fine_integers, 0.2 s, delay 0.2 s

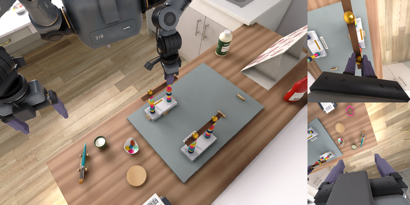R 530 -313 432, 0 0 -100, 0 -100 0, 94. L 396 127 205, -1 -1 -100, -99 15 0, 21. Base. Camera 892 -130 894, -51 18 -84, 42 91 -6
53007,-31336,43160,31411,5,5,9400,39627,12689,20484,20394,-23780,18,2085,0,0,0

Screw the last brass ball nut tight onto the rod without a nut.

53036,-31328,43188,31411,6,11,9400,39724,12728,20486,18002,-25752,129,3569,4,2,1
